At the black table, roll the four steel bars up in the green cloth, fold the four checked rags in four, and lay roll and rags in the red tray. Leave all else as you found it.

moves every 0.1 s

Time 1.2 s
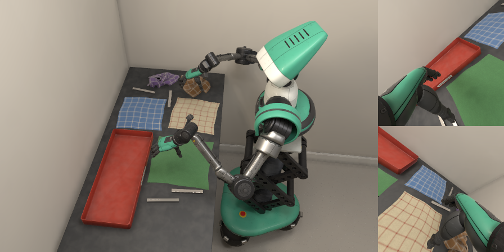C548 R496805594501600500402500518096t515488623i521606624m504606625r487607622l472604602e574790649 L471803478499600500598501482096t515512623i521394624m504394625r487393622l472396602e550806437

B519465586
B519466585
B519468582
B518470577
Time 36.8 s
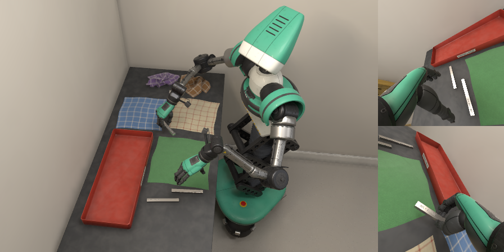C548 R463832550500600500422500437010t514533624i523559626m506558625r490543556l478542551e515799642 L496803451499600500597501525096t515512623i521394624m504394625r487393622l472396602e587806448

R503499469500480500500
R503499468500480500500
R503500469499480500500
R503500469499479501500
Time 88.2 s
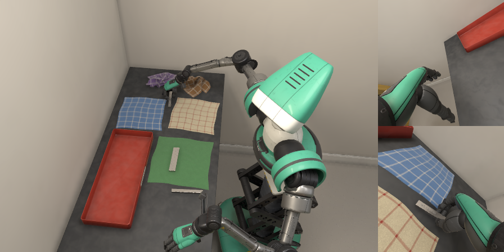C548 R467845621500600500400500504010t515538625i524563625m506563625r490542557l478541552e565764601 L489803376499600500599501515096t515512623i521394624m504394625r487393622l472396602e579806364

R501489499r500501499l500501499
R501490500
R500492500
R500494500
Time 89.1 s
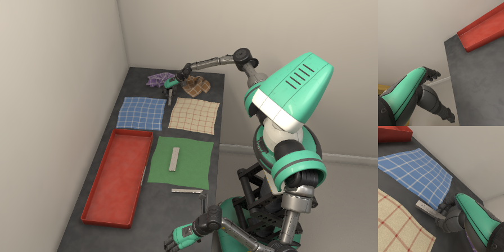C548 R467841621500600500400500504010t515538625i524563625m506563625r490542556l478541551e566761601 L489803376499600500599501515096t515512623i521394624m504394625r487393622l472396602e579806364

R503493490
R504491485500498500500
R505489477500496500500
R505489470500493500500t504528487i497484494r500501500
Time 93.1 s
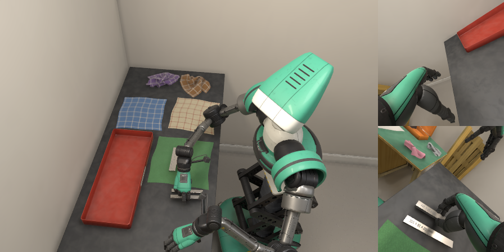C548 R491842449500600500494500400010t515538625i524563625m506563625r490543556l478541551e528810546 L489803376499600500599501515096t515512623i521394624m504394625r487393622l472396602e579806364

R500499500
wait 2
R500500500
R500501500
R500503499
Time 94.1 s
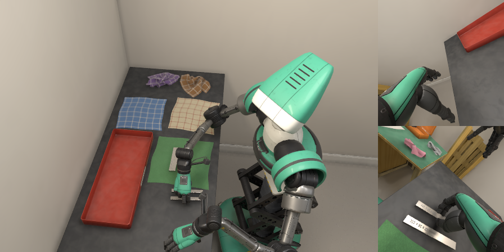C548 R491846448500600500494500400010t515538625i524563625m506563625r490543556l478541551e528811546 L489803376499600500599501515096t515512623i521394624m504394625r487393622l472396602e579806364

R500503500
R500501500
R501501500i497483493m500488494
R500501500501500500500
hold
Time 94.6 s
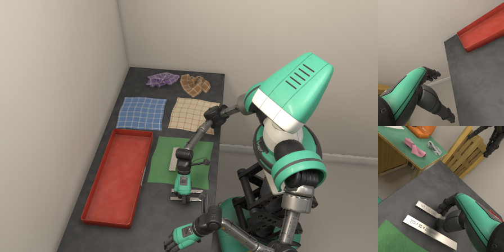C548 R491846448500600500494500400010t515538625i522562625m506563624r490543556l478541551e528811545 L489803376499600500599501515096t515512623i521394624m504394625r487393622l472396602e579806364

hold
Rt502521492i499488496m500491496
Rt501507498i500496499m500497499
Rt500499500i500501500m500501500
Rt500499500
Rt500499500i499501500m500502500
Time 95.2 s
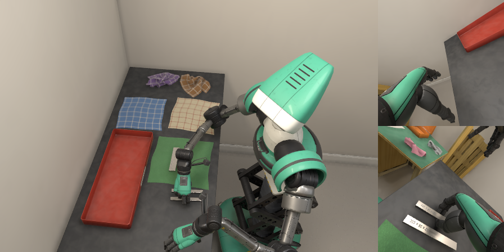C548 R491846448500600500494500400014t515535625i523564625m507565624r490543556l478541551e528811545 L489803376499600500599501515096t515512623i521394624m504394625r487393622l472396602e579806364

Rt500498500i500502500m500502500
Rt500496500i500504500m500504500
Rm500502500
Rt500496500i500501500m499500500
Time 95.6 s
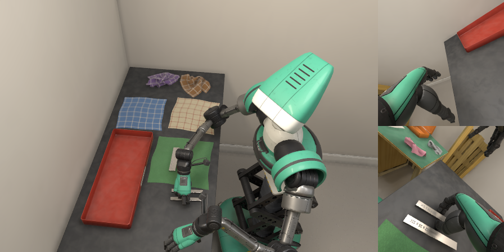C548 R491847448500600500494500400021t514532625i523568625m507568624r490543556l478541551e528811545 L489803376499600500599501515096t515512623i521394624m504394625r487393622l472396602e579806364

Ri500498500m500497500
Ri500496500m500496500
Rt500501500i500497500
hold
hold
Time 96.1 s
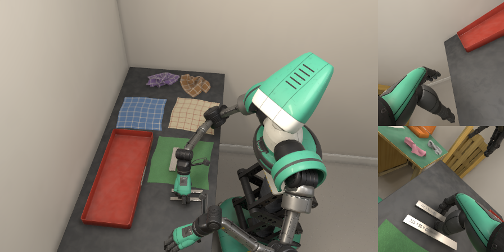C548 R491846448500600500494500400018t514531625i523565625m507565625r490543556l478541551e528811545 L489803376499600500599501515096t515512623i521394624m504394625r487393622l472396602e579806364

hold
R501498500t500497500i500501500r500498502l500499501
R501496500t500496500r500498503l500500503
R500493500t500495500i501502500m500502500r500498506l500499503
R500491500t501498500i501501500r500499505l501497504
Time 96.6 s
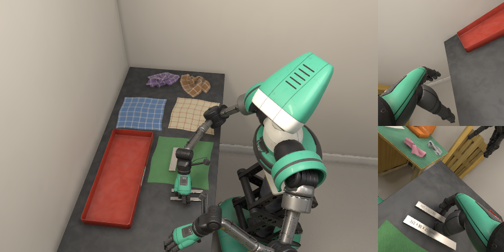C548 R491845448500600500494500400023t514528625i523566625m507565625r490541560l478541554e528811545 L489803376499600500599501515096t515512623i521394624m504394625r487393622l472396602e579806364

R500490501t501497500i501503500m500504501r500500504l501498503
R500491501i500502500m500502501r500501503l501499503
R500493502t500495499i500505500m500505500r500500502
R500496502t500499500i500501500m500501500r500500502l500500502
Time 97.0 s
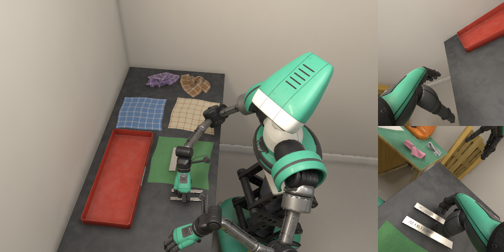C548 R491842449500600500494500400030t515524625i523569625m507569625r490541564l479539557e527810545 L489803376499600500599501515096t515512623i521394624m504394625r487393622l472396602e579806364

R500498503t500495500i500505500m500505500
R500499503t500498500i500502500m500503500r500500501l500500501
Rt500494500i500506500m500506500l500500501
R501500502t500498500i500501500m500501500
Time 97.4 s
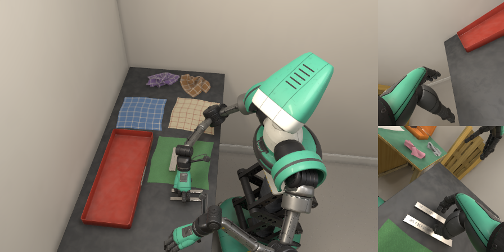C548 R491841450500600500494500400039t515520624i524574625m507574625r490541566l478539559e527810546 L489803376499600500599501515096t515512623i521394624m504394625r487393622l472396602e579806364

R501499503t500494500i500506500m500506500
R500499503t500498500i500502500m500502500
R500499503t500494500i500506500m500506500
R500499503t500498500i500502500m500501500
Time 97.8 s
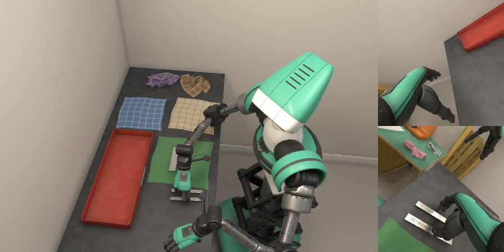C548 R491841451500600500494500400048t515515625i524578626m507579625r490541566l478539559e528810547 L489803376499600500599501515096t515512623i521394624m504394625r487393622l472396602e579806364

R500499503t500494500i500506500m500506500
R500499503t500498500i500502500m500502500
R501500503t500493500i500506500m500506500
R501500503t500498500i500502500m500502500
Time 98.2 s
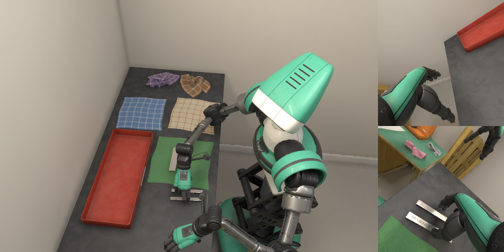C548 R491841452500600500494500400058t515510625i524583626m507583625r490541566l478539559e528809548 L489803376499600500599501515096t515512623i521394624m504394625r487393622l472396602e579806364

R500500502t500494500i500506500m500506500
R500499502t500497500i500503500m500503500
R500500502t500495500i500505500m500505500
hold
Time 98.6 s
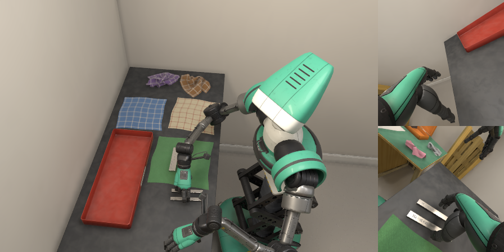C548 R491841453500600500494500400069t515505625i524589626m507589625r490541566l478539559e528809549 L489803376499600500599501515096t515512623i521394624m504394625r487393622l472396602e579806364

hold
hold
R501501500
hold
hold
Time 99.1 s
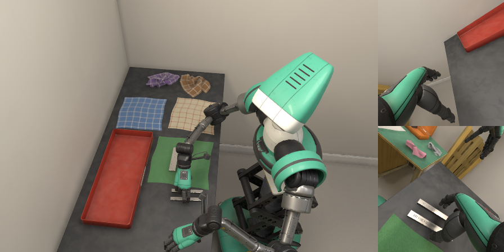C548 R492841453500600500494500400073t515503625i524591626m507591625r490541566l478539559e528810549 L489803376499600500599501515096t515512623i521394624m504394625r487393622l472396602e579806364

hold
R500501501
R500503501
R500506500
R500509500i500501500
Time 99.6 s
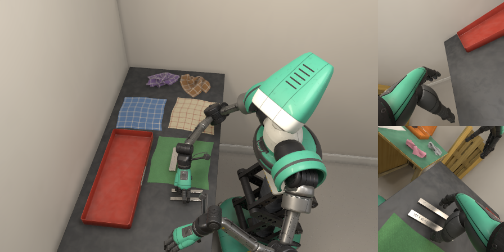C548 R492843453500600500494500400073t515503625i524591626m507591625r490541566l478539559e529810549 L489803376499600500599501515096t515512623i521394624m504394625r487393622l472396602e579806364

R500509500t501504500i500499500m499498500
R500508500t500501500
R500505500t500503500m500498500
R500503500t500509500i500495500m500495499r500500498l501501498
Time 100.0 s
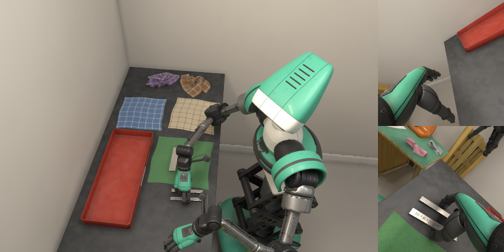C548 R492846453500600500494500400069t515505625i524590626m506589625r490541566l478539559e530811549 L489803376499600500599501515096t515512623i521394624m504394625r487393622l472396602e579806364

Rt500501500i500500499m500499500r500499500l501501500
Rt500497500i500500499m500501500
Rt500497500i500499500m500501501r500500501l500500501
Rm500499500
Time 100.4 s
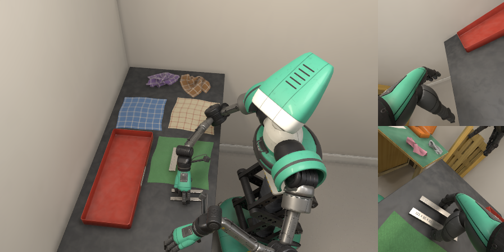C548 R491846453500600500494500400067t515506625i524588625m506588625r490540566l479539559e530811549 L489803376499600500599501515096t515512623i521394624m504394625r487393622l472396602e579806364

Ri500496501m500497500
Rt500502500m500499500
Rt501510500i500494500m500495500r500500498l500500499
R500500500t500502500i500500499m500499500r500500501l500500501
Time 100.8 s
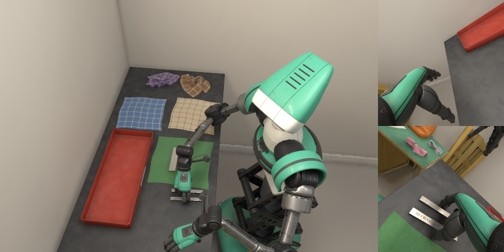C548 R491846453500600500494500400059t515510625i524583626m506585625r490540565l479539559e530811549 L489803376499600500599501515096t515512623i521394624m504394625r487393622l472396602e579806364

Rt500505499i500497499m500496499r500500499l501500500
Rt500499500i500499500m500499500r500500501l500500501
Rt500501500i500498500m500497500
Rt500503500m500499500
Rt500508499i500496500m500497499r500500498l500500498
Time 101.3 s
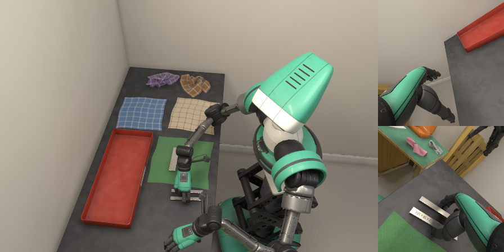C548 R491846453500600500494500400054t515513625i524581625m506582625r490540566l478539560e530811549 L489803376499600500599501515096t515512623i521394624m504394625r487393622l472396602e579806364

Rt501514498i500494500m500494499r500500497l501500497
Ri499494500r500500497
Rr500500497l501501497
Rt499494501i500499500m500499501r500500503l500500502
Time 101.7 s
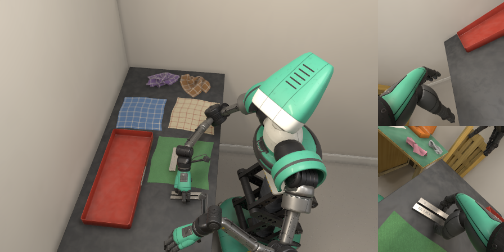C548 R491846453500600500494500400037t516524623i523576625m506577624r490540562l479540556e530811549 L489803376499600500599501515096t515512623i521394624m504394625r487393622l472396602e579806364

Rt499492502i501500500r500501503l500500502
Rt499495501i501501500m500499500r500500503l500499503
Rt500503500i500499500
Rt500509499i500496500m500497499r500500499l500500499
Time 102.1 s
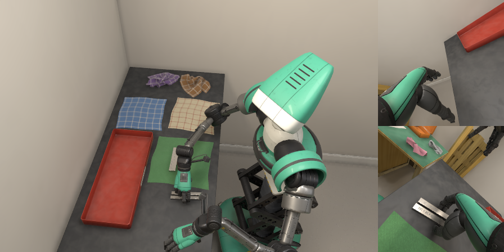C548 R491846453500600500494500400041t515520624i524576625m506576625r491540566l479539559e530811549 L489803376499600500599501515096t515512623i521394624m504394625r487393622l472396602e579806364

Rt501517497i499492499m500493498r500500497l500500497
Rt502522494i499489498m500490497l501500497
Rt501514496i499493499m500494499r500500497l501501497
Rt499492502i500501501m500500502r500500502l500500502
